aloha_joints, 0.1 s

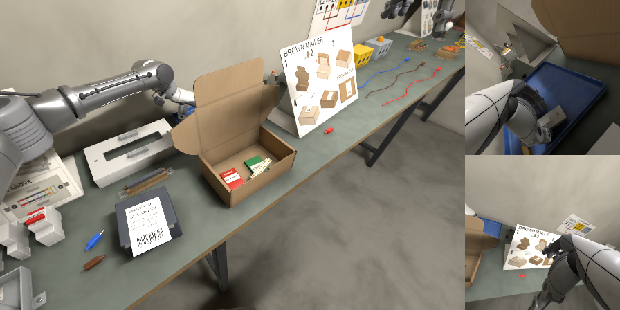R joints 73 84 -23 95 -95 101 -152, 551 -375 400, 0 0 -100, 100 0 0, 104, tips 9 -10 133, 25 112 135, 7 113 135, -11 113 131. L joints 76 39 -69 73 101 -54 -29, 761 79 24, -1 0 -100, -33 95 0, 38, tips 14 -23 134, 25 -78 135, 7 -78 135, -11 -78 131. Torso joints 647. Base. Camera 136 -8 506, 68 -6 -73, -9 -100 0
[1.318, 0.685, -1.211, 1.278, 1.770, -0.938, -0.507, 0.37, 0.014, -0.023, 0.134, 0.025, -0.078, 0.135, 0.007, -0.078, 0.135, -0.011, -0.078, 0.131, 1.281, 1.459, -0.408, 1.655, -1.659, 1.764, -2.658, 1.00, 0.009, -0.010, 0.133, 0.025, 0.112, 0.135, 0.007, 0.113, 0.135, -0.011, 0.113, 0.131, 0.647, 0.000, 0.000, 0.000]

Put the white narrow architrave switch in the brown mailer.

[1.324, 0.665, -1.211, 1.259, 1.765, -0.939, -0.504, 0.36, 0.014, -0.024, 0.134, 0.025, -0.077, 0.136, 0.007, -0.078, 0.135, -0.011, -0.078, 0.131, 1.280, 1.460, -0.408, 1.655, -1.659, 1.764, -2.658, 1.00, 0.009, -0.010, 0.133, 0.025, 0.112, 0.135, 0.007, 0.113, 0.135, -0.011, 0.113, 0.131, 0.647, 0.000, 0.000, 0.000]
